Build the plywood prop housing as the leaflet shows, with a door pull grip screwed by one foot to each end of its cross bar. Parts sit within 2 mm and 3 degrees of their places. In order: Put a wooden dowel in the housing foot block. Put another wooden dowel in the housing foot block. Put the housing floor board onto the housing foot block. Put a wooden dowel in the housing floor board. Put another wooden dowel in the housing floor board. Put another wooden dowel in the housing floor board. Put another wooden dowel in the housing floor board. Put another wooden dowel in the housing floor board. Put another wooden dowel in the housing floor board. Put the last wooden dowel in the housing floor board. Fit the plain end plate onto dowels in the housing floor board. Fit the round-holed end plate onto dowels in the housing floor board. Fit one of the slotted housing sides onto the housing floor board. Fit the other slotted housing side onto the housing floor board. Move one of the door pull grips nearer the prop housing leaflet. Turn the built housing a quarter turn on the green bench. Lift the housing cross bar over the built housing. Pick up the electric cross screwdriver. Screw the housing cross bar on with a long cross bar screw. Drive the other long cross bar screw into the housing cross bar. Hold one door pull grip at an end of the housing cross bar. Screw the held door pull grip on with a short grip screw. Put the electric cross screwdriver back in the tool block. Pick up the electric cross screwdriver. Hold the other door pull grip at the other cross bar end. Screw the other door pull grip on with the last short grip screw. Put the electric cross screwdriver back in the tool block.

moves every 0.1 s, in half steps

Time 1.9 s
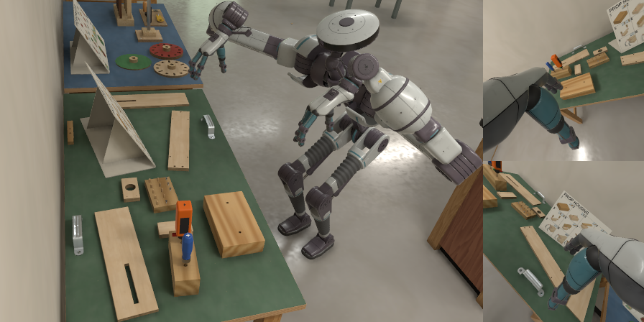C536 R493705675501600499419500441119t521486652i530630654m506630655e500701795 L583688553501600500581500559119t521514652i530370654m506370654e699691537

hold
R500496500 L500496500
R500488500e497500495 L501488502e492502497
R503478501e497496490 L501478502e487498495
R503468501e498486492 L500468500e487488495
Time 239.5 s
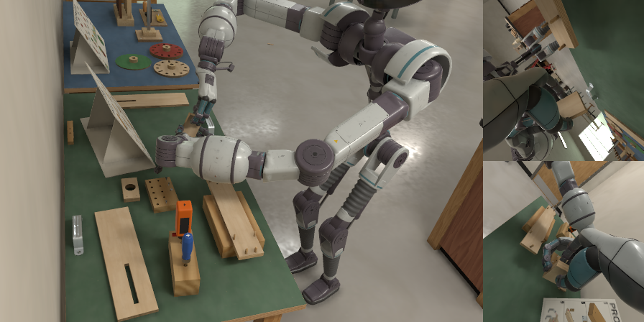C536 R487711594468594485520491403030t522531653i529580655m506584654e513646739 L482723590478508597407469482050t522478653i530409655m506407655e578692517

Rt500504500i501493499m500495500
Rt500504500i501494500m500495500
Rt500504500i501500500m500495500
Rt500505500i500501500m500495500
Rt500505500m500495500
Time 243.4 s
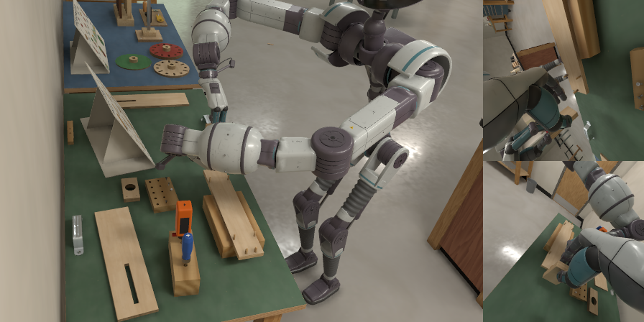C536 R504713586499600500531500405012t522541653i529574654m505574654e504645722 L495726563494544590410459514040t522471653i530412654m506411654e583669500

R501530502 L540512445463518507500t500503500i500498500m500499500e516428468
R501518502 L541512443465518506500e517442472
L539512442466516508500
R501502497 L537512438466516508500
L537514438465516506500
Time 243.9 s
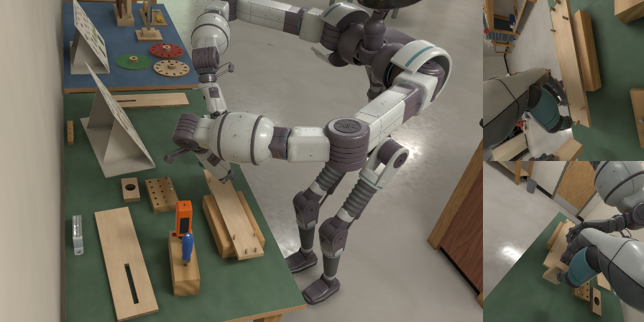C536 R504717586500600500531500405012t521541653i529574654m505574654e503647722 L507731545502571571417462541044t522474653i530410654m506410654e589656492

L533510440465516506500
L531508441464516508500e518458482
L530508443464518508500e517458485
L529508446466518508500e515462486
L529510449465516506500
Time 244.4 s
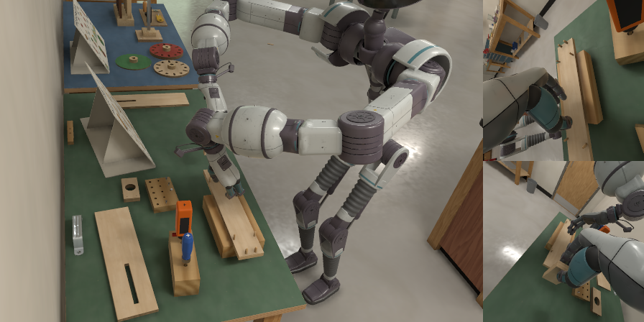C536 R504717586500600500531500405012t521541653i529574654m505574654e503647722 L514734530505587548426471561044t522474653i530410654m506410654e594646487

L528508451466516508500
R498496501 L525504455464516508500
L526506457466516508500
L526506461466516508500
L525506464466514508500e507474497
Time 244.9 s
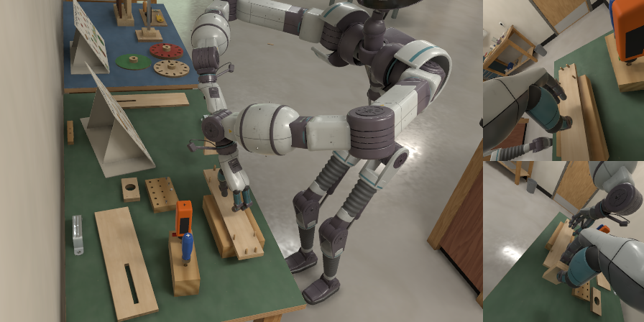C536 R504717587500600500531500405012t521541653i529574654m505574654e503647722 L522736516503599516439489579044t522474653i530410654m506410654e598639484

L521504470471512505500
L516504477478510504500
L510502484484506503500
L506502490490504503500
hold
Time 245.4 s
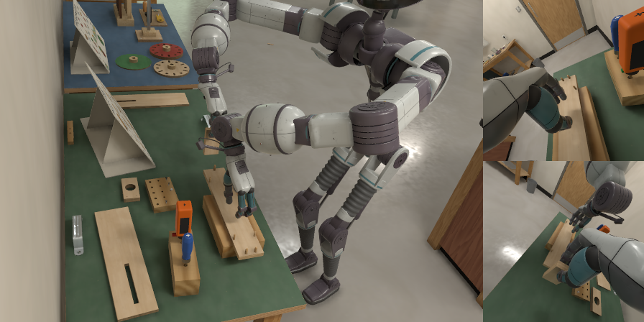C536 R504717587500600500531500405012t521541653i529574654m505574654e503647722 L525737511500600501445499583044t522474653i530410654m506410654e599636483

L501502497
L502502499
Rt500519494
hold
hold
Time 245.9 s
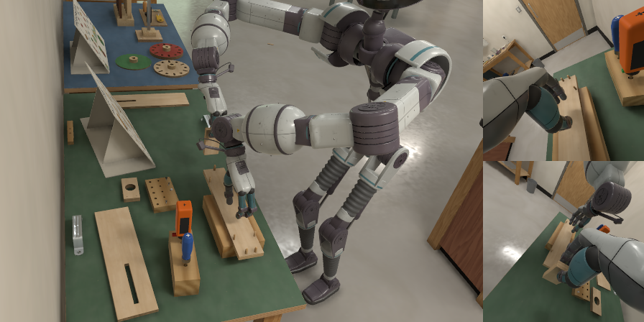C536 R504717587500600500531500405012t521541653i529574654m505574654e503647722 L525737510500600501445499584044t522474653i530410654m506410654e600636483

R504500485e493492481
R505500469
R507498459503500501500
R507502459
R509500458
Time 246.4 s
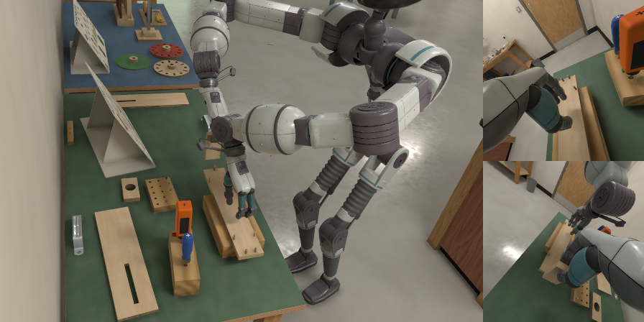C536 R505718578500600501531501405012t521541653i529574654m505574654e500646714 L525737510500600501445499584044t522474653i530410654m506410654e600636483

R508500461
R508500465501502502500
R505502469
R504506480
R501510493
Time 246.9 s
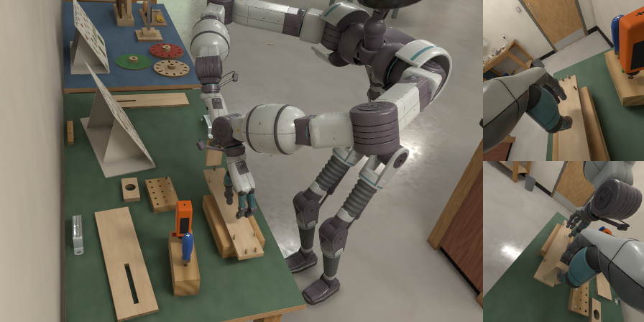C536 R507719571499600502530502405012t521541653i529574654m505574654e498646706 L525737510500600501445499584044t522474653i530410654m506410654e600636483

R500512500
R499510503
R501506502
hold
hold
hold
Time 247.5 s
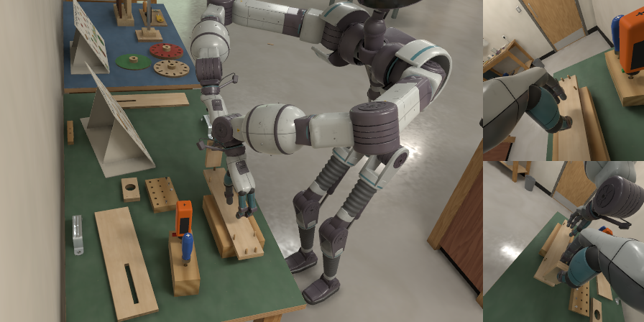C536 R507720571499600502530502405012t521541653i529574654m505574654e498647706 L525737510500600501445499584044t522474653i530410654m506410654e600636483

R505498502
R509494505m501491496
R509496505
R507502501
R504508500
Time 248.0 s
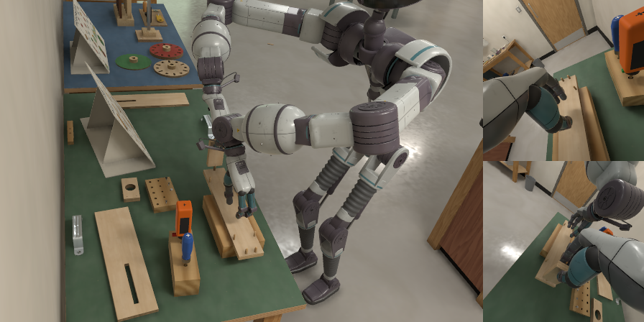C536 R509719572499600502530502405012t521541653i529574654m506574654e498647707 L525737510500600501445499584044t522474653i530410654m506410654e600636483

R502510499
R500510500e499498498
R500510500e499498498
hold
R500506500
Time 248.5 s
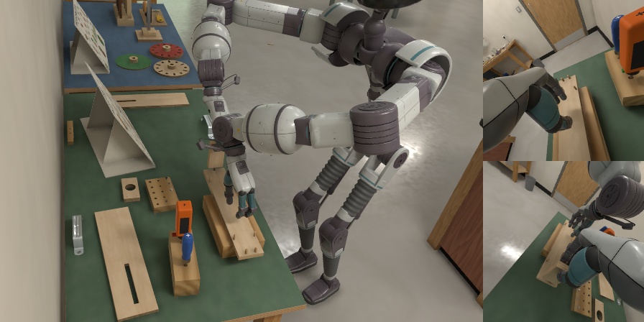C536 R509721572499600502530502405012t521541653i529573654m506574654e498647706 L525737510500600501445499584044t522474653i530410654m506410654e600636483

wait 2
R500504500
R500500500t500515495i500491497m500494497
Rt500505499i500497499m500498499
Rt500499500i500501500m500501500
hold
Ri500501500m500501500
Rt500500499i500501500m500501500
Rt500498500i500503500m500503500
Rt500494500i500507500m500507500
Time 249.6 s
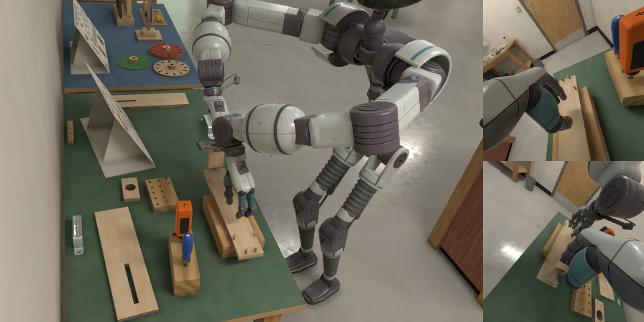C536 R509721572499600502530502405018t521538653i530576654m506577654e498647706 L525737510500600501445499584044t522474653i530410654m506410654e600636483

Rt501493500
Rt501495500i500505500
Rt500499500m500502500
hold
R500498500t500501500 L500504500
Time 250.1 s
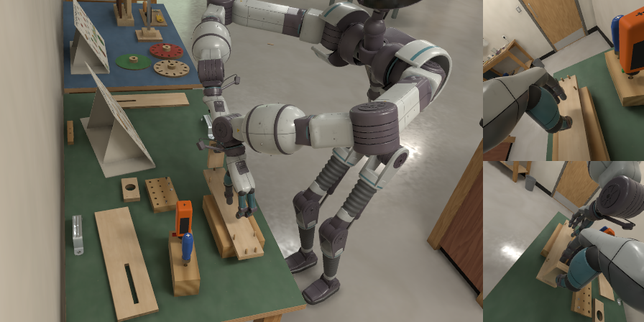C536 R509721572499600502530502405030t521532653i530583654m506583654e498647706 L525737510500600501445499584044t522474653i530410654m506410654e600636483

R500482500 L499522498497500499500
R501464502 L501542497
R498460505497500499500 L503548496
R495466513492500497500 L501540497e493518503
R493482523487500495500 L500532500
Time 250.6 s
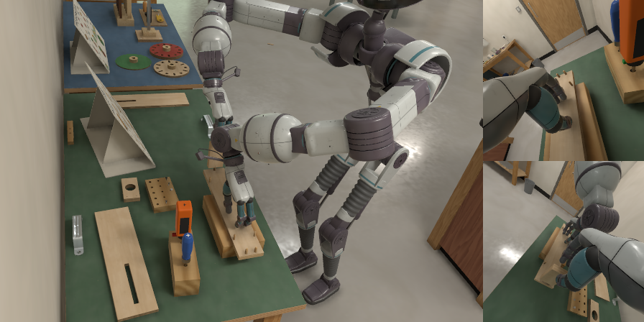C536 R509713573500600498530498405030t521533653i530583654m506583654e499645710 L525747509501600500445500584044t522474653i530410654m506410654e598641484

R491496531481500493500 L499526503
R491506531483498493500 L501526502
R492508524487498495500 L502534499i500500501
R494514510 Lt500498500i500501500
R495522498 L502534499501502497500t501492500i500505500m500503500
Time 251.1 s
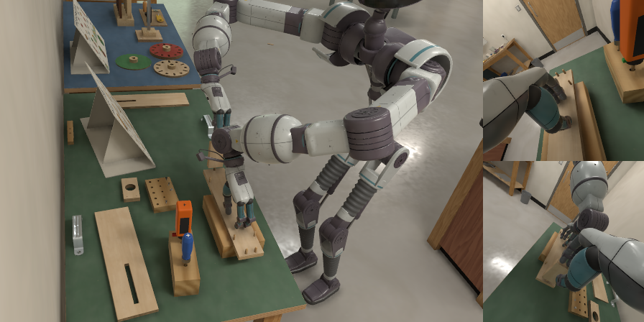C536 R508715579504599487531486406030t521533653i530583654m506583654e503650721 L525747510499600499445500584044t521473652i530409654m506409654e597642484

R495526494e499504498 Lt501486498i500508499m500504499
R496526495499500498500e499502498 Lt501483497i500511498m500505499
R495530498i500501501e499506498 L501536497t501485497i500510498
R492536497i500502501 Lt500493499i500508499m500501500
R494536496 Lt500503501i500505500m500499501
